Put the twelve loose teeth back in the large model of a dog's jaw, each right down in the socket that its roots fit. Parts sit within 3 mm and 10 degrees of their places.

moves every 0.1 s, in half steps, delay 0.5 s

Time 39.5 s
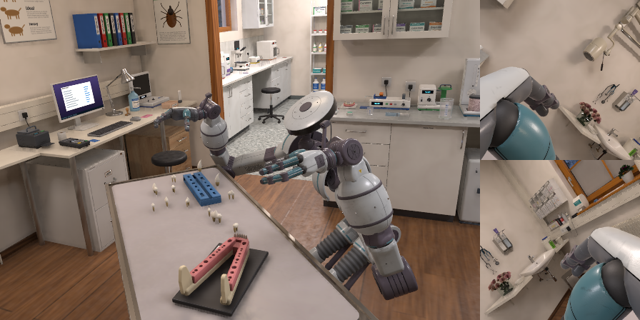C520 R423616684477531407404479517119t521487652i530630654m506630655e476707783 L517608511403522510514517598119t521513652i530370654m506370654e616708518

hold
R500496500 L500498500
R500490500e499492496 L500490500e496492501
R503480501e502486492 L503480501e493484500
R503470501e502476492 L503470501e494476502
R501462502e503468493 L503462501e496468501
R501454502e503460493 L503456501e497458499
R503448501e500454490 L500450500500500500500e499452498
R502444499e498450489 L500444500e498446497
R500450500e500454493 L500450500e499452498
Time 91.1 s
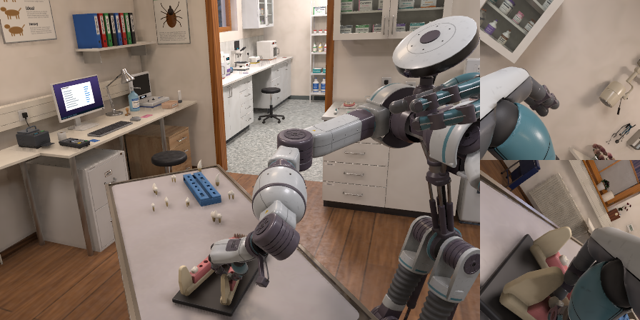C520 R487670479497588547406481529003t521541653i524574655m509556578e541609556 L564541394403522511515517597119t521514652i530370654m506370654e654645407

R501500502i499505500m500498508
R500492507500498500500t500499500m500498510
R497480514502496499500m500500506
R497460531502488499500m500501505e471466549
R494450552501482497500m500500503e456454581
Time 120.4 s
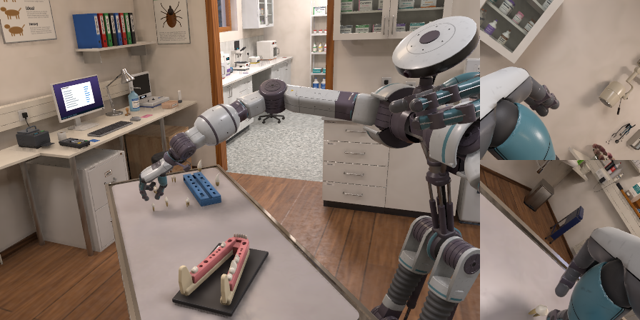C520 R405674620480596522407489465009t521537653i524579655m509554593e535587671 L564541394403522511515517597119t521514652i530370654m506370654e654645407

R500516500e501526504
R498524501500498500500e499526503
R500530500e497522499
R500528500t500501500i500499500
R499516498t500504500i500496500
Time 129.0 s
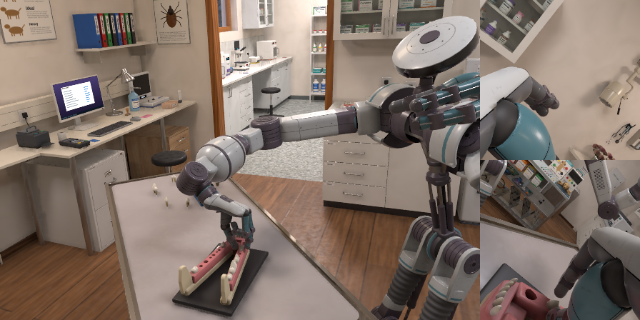C520 R496670516513595472592478467008t522538653i524578655m509554585e524614627 L564541394403522511515517597119t521514652i530370654m506370654e654645407

R441502598495544503500m500501502e528502619
R437500606496548505500t500498501i500502500e536498623
R435500610497552507500t500495501i500504500e541496620
R433496611496552508500t500496500e548492613
R433500611497552507500e548492603
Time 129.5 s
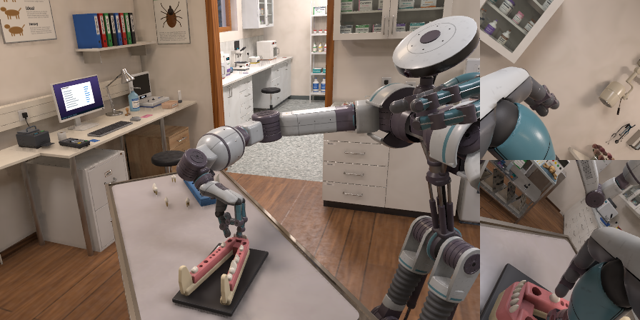C520 R487664529503595468583479448008t522538653i523579655m509553591e526611646 L564541394403521511515517597119t521514652i530370654m506370654e654645407

R432500610497552507500e549490593
R434504608500552507500e546488582
R431498608500552507500e545484573
R431500608502552506500e543482563
R431500608502552506500e539480553
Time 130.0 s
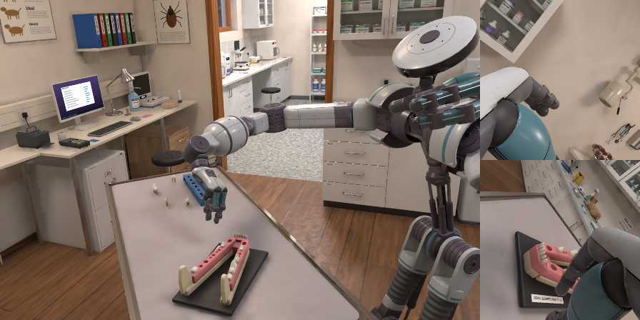C520 R468664558483593469551481416014t522534653i523582655m509554593e537609676 L564541394403521511515517597119t521514652i530370654m506370654e654645407

R431498605502552506500e535476544
R431502605502552506500e530476537
R429502605505552507500e522474529
R428502607506552505500e516472520
R429498605506552505500e511470512
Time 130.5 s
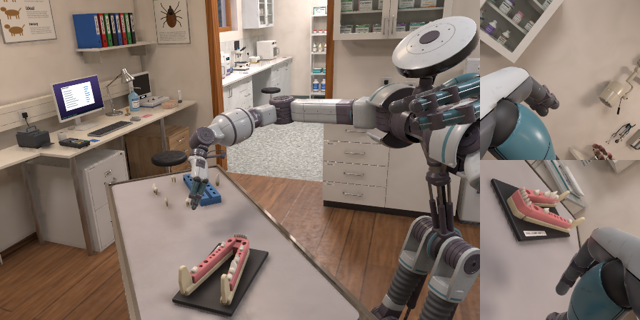C520 R449664587466592482508483402015t522533653i523582655m509554593e549605693 L564541394403521511515517597119t521514652i530370654m506370654e654645407

R427496606506552505500e505468504
R427502606506552505500e495472493
R426500604505552504500e488476486
R426500604507552503500e483482478
R426502604508552502500e475490471
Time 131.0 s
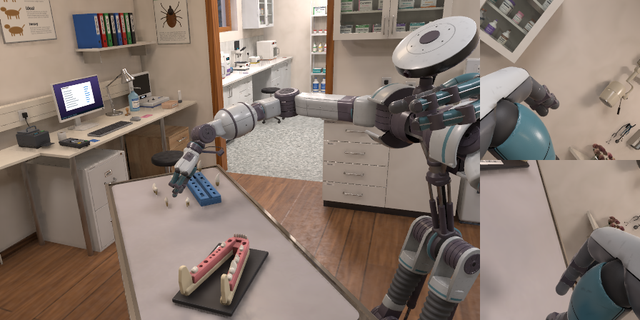C520 R430664616459591503463486408015t522533653i523582655m509554593e554598700 L564541394403521511515517597119t521514652i530370654m506370654e654645407

R429496595508548504500e472492466
R436500587507544503500e468498461
R448498569507536503500
R461504553507528500500
R475516534506518501500
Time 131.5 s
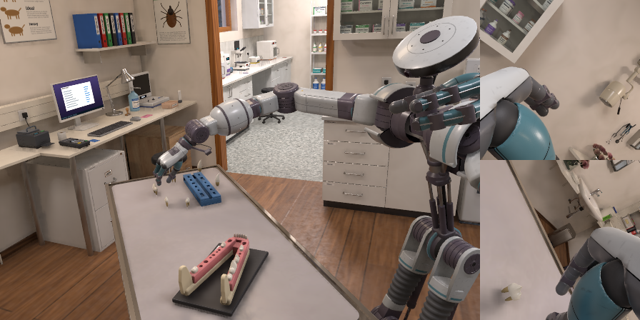C520 R411664645464590525425488435015t522533653i523582655m509554593e551593696 L564541394403522511515517597119t521514652i530370654m506370654e654645407

R484524518504510502500
R492528510
R497520502503502501500
R499510498
hold
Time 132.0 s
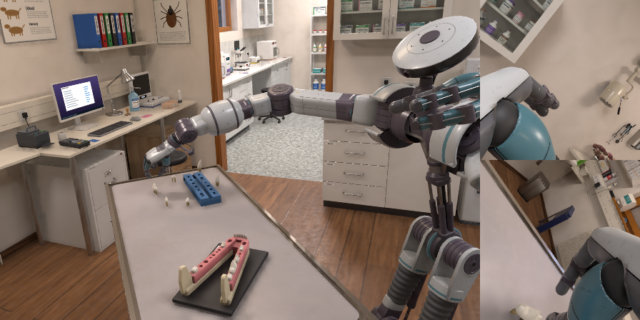C520 R400665662472589537410489457015t522533653i523582655m509554593e545594689 L564541394403522511515517597119t521514652i530370654m506370654e654645407

hold
hold
R500504500
R500510500
R500522500
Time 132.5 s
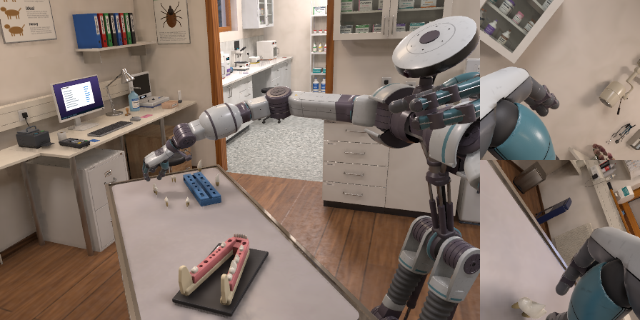C520 R399670664473588539409489460015t522533653i523582655m509554593e543597686 L564541394403522511515517597119t521514652i530370654m506370654e654645407

R500532500
R498538501e495512493
R498536501t500502500i500498500e495510493
R500526500t500505500i500494500e499510496
R500514500e501506497
Rt500504500i501494500
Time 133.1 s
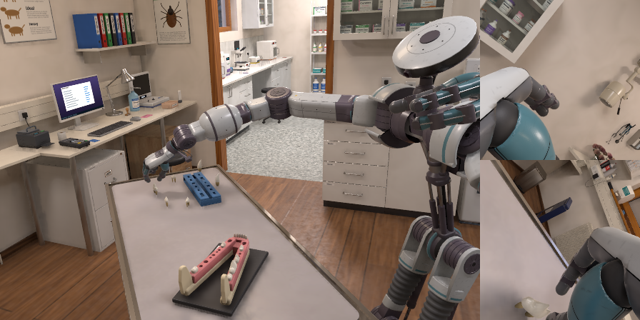C520 R399673664473588539409490460015t522533653i523582655m509554593e543599686 L564541394403522511515517597119t521514652i530370654m506370654e654645407

Rt500504500i501494500
Ri501494500
Rt499504500i500496500
Rt500503499i500496498
Rt501506498i501493497m500500497
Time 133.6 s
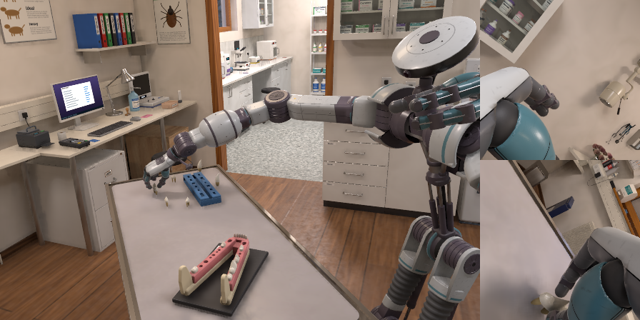C520 R398680664473588539409489460009t522537653i523578655m509554593e542600684 L564541394403521511515517597119t521514652i530370654m506370654e654645407

Rt501509497i501491496m500499496
hold
R500498500t501510498i501491498m500500496
R500494500m500500496
R500484500m500500496
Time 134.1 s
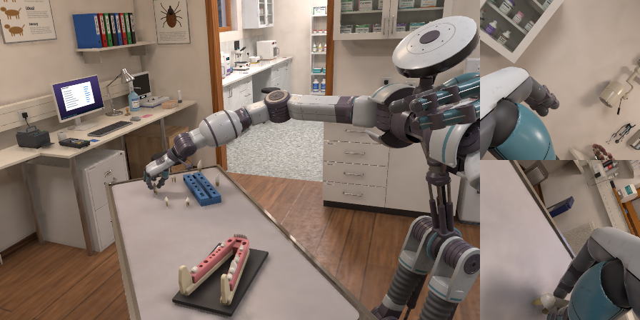C520 R399680664473588539409489460004t521540653i524573655m509554592e542601684 L564541394403522511515517597119t521514652i530370654m506370654e654645407

R500474500t501509497i502490496m500500496
R502466499m500500496
R502464499t501510497i502490497m500500496
R500470500m500501497
R500478500
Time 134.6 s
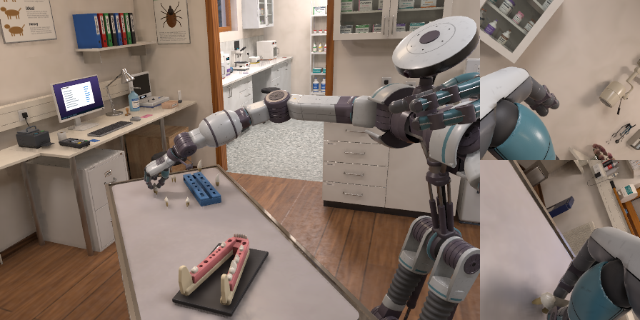C520 R399680664473588539409489460002t522541653i524572655m509554586e542600685 L564541394403522511515517597119t521514652i530370654m506370654e654645407

R500490500
Rm500501499
hold
R500500500
R500498500
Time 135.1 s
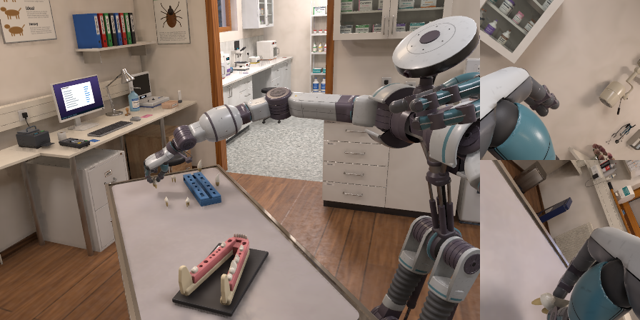C520 R399671664473588539409489460003t522540653i525572655m509555580e543597686 L564541394403522511515517597119t521514652i530370654m506370654e654645407

R503488493
R505476487500502500500
R513456469500506500500e504472502
R521442449500510500500e503462501
R529442425500512500500e499464496
R536464408499516498500e493474486
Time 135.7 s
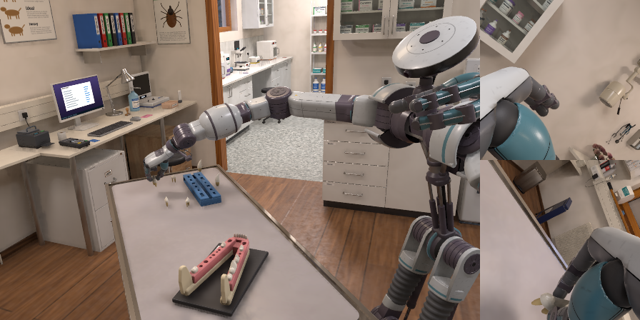C520 R399670664473588539409489460003t522540653i525572655m509556579e543597686 L564541394403522511515517597119t521514652i530370654m506370654e654645407

R542480391500520500500e484478472
R545492382502522499500e477482460
R548502375502524499500e472488449
R548502372502524499500e467488438
R548500372502524499500e466486429
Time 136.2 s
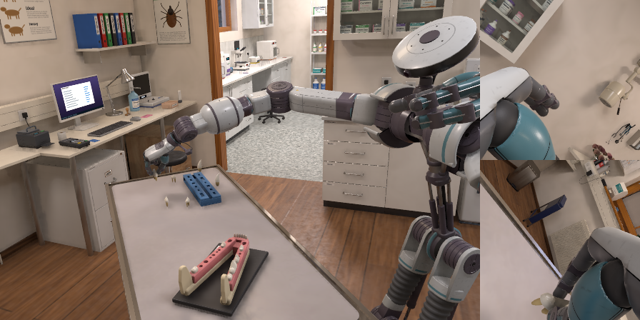C520 R403659654475588541407489466003t522540653i525572655m509556579e544590687 L564541394403522511515517597119t521514652i530370654m506370654e654645407

R550500374501524497500e463490421
R550500374501522497500e463492414
R551502373502522499500e465494406
R550500374502524499500t502510497i501491497e467496399
R550502374502524499500e469500391
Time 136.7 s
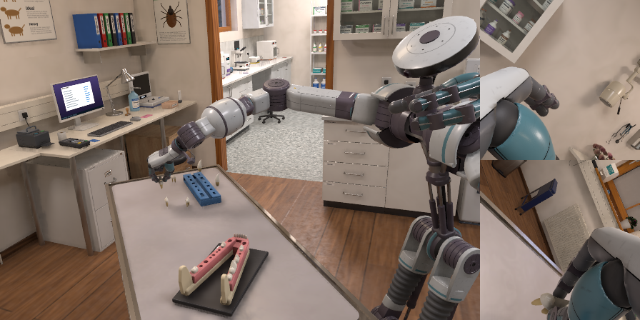C520 R417657620483588545402488487003t522540653i525572655m509556579e536585673 L564541394403522511515517597119t521514652i530370654m506370654e654645407

R550502374502524499500e473502385
R550500371502524499500e478504382
R551502373501522497500e483508379
R552504375501522497500e489512374
R548498375502524499500e497512371
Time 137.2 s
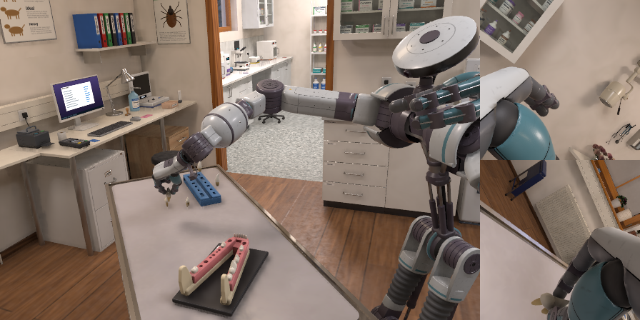C520 R430657588493588547401488507003t522540653i524572655m509556579e527584649 L564541394403522511515517597119t521514652i530370654m506370654e654645407

R550500374502524499500e503518367
R551506376502522499500e510522365
R549498377501522502500e520518366
R550498378500522500500e527522363
R551504380502522499500e536538361
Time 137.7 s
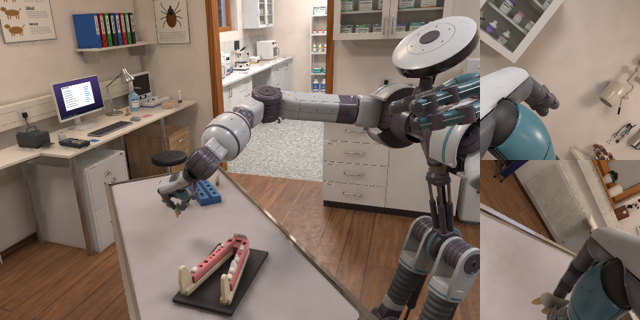C520 R444656555503588547405488528003t522541653i524572655m509556579e524586617 L564541394403522511515517597119t521514652i530370654m506370654e654645407

R545502389503520501500e542544367
R542504401503518501500e551538376
R532514423500514500500e551530395
R525522441500510500500e548526414
R515524465501506502500
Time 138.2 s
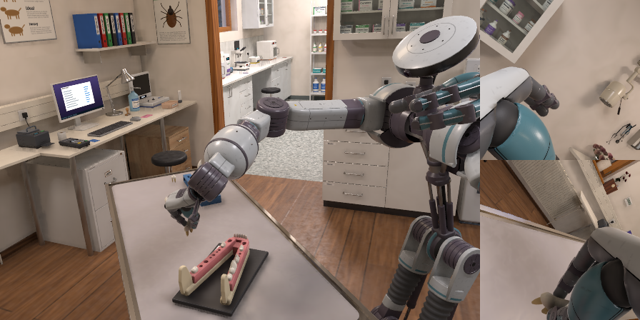C520 R458657523514588546413489548003t522541653i524572655m509556579e529593582 L564541394403522511515517597119t521514652i530370654m506370654e654645407

R508520480
R500508493
hold
hold
hold
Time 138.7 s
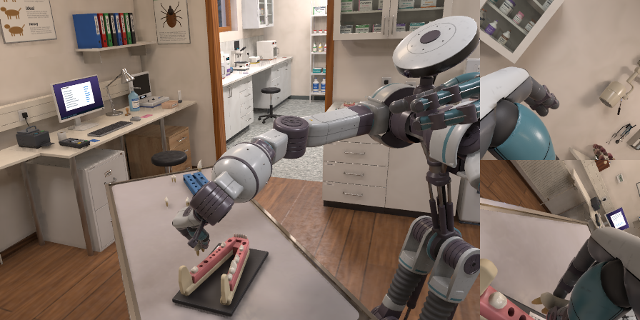C520 R466659502520588544420489559003t522541653i524572655m509556579e539600558 L564541393403522511515517597119t521514652i530370654m506370654e654645407

R502502499500498500500
R501506497500494500500
R499508498
R500508500499496498500
R500510500
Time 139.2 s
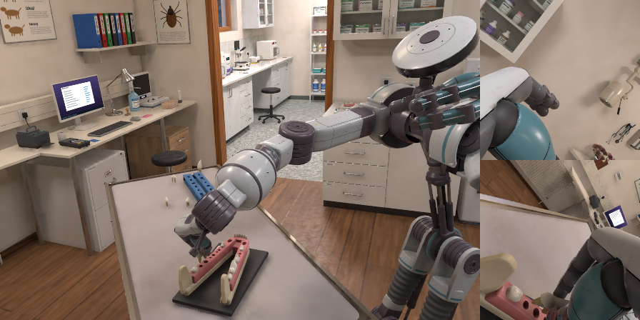C520 R467662499520588544421488560003t522541653i524572655m509556579e542602554 L564541394403522511515517597119t521514652i530370654m506370654e654645407

R500512500
R500516500
R500518500
R500518500
R500516500
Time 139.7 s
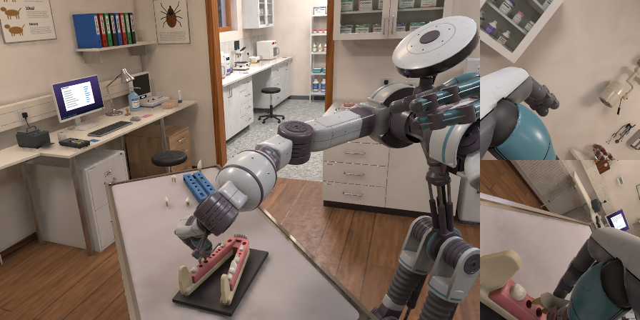C520 R467664499519588544418489556003t522541653i524572655m509556579e541603556 L564541394403522511515517597119t521514652i530370654m506370654e654645407

R500514500
R500510500
R500506500
R500504500
hold
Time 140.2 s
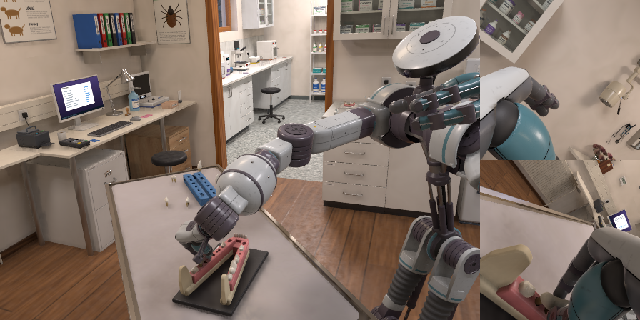C520 R467668499519588544418489557003t522541653i524572655m509556579e541605555 L564541394403522511515517597119t521514652i530370654m506370654e654645407

hold
hold
R500498500497500502500t501505499i501495499
R500498500495500503500t500501500i500499500
R501496502495500503500t500499500i500501500
